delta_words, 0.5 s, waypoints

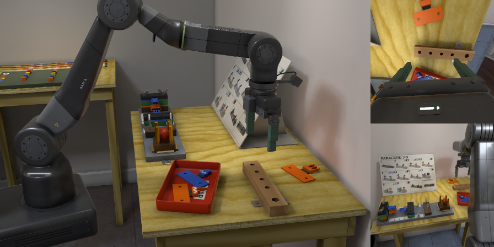R 182 446 1052, -1 100 0, 31 0 -95, 110. Base. Camera 1395, -1 36 93, 100 2 0

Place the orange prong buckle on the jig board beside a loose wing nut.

R right 109 down 41 away 35 ccw 7 tipright 1 B500500500
